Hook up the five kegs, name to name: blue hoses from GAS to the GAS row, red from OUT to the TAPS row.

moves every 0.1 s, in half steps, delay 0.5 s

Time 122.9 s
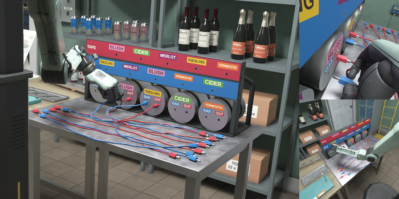C515 R469632714528592528581493442003t522539629i524569630m508552585r487549576e422583627

hold
hold
hold
hold
hold
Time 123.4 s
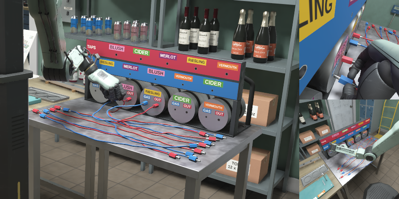C515 R471632717528592528581493442003t522539629i524569630m508552585r487549576e423581630

hold
hold
R502496502502498500500
R504494504502496500500
R504494506500494500500
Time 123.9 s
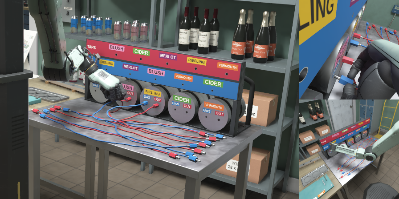C515 R471632717528592528581493442003t522539629i524569630m508552585r487549576e423581630

R504494506500494498500
R505496510502496498500
R507498513t502505498i501495498m500500499r500500499
R505498508502500498500
Rt502506498i501494497m500500499r500500498
R502498504
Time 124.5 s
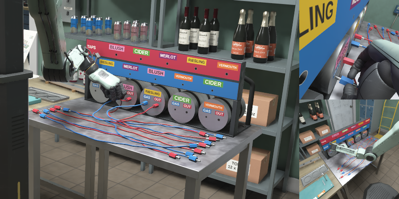C515 R472632718527592529583494444002t521539628i524569630m508552585r487549576e423581629

Rt502507497i502492496m500500498
hold
R505496508t502509497i502491496m500500498r500501499
R507494513
Rt502510496i501490495m500500499r500501498
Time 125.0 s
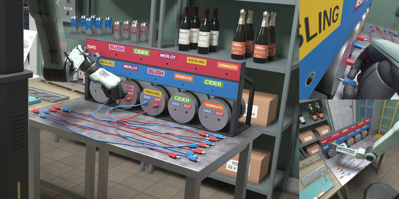C515 R472631719528591531583493445002t521540628i524569631m508553584r487549574e424581629

Rt503511495i501489494m500500499
hold
Ri502488493m500501498r500500499
Rt503509496i502490495m500500499
R502500502t501503499i501497499
